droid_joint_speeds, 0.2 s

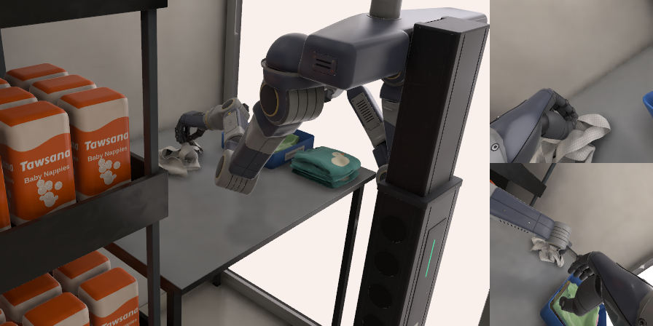R joints 3 -6 7 136 30 -78 -27, 405 -152 974, 34 15 -93, 84 39 37, 49, tips 15 15 124, 21 78 126, 4 79 126, -13 79 122, -27 82 110. L joints -16 39 -31 59 -34 -57 64, 660 -22 862, 41 5 -91, -90 -12 -41, 0, tips 15 -47 121, 21 -54 125, 4 -52 124, -13 -50 122, -28 -52 110. Torso joints 594. Base. Camera -556 1014 1560, 61 -66 -44, -71 -70 6

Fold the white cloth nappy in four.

[0.00, 0.00, 0.00, 0.00, 0.00, 0.00, 0.00, 0.49, 0.000, 0.000, 0.000, 0.000, 0.000, 0.000, 0.000, 0.000, 0.000, 0.000, 0.000, 0.000, 0.000, 0.000, 0.000, 0.08, 0.12, -0.01, -0.20, 0.39, 0.46, -0.43, 1.00, 0.000, 0.000, 0.000, 0.000, 0.000, 0.000, 0.000, 0.000, 0.000, 0.000, 0.000, 0.000, 0.000, 0.000, 0.000, 0.000, 0.000, 0.000, 0.00]
